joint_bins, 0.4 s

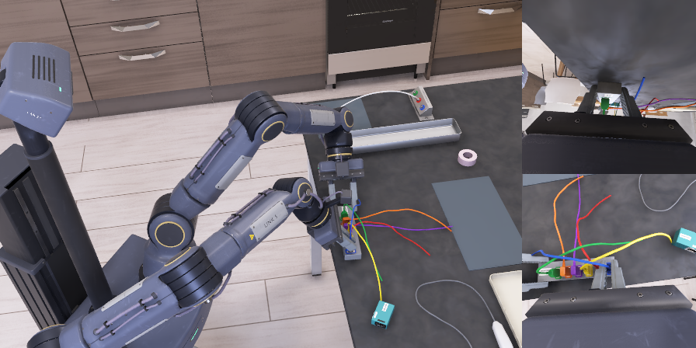R joints -47 74 36 53 -73 61 59, 449 361 50, 50 29 -81, 51 -86 1, 7. L joints 28 32 -47 82 52 93 37, 381 485 19, 39 -64 -66, 86 52 0, 40. Torso joints 373. Camera 790 -529 1204, -39 61 -69, 88 48 -7

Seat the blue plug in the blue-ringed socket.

128 129 128 128 128 127 129 1 128 128 128 128 128 128 128 69 128
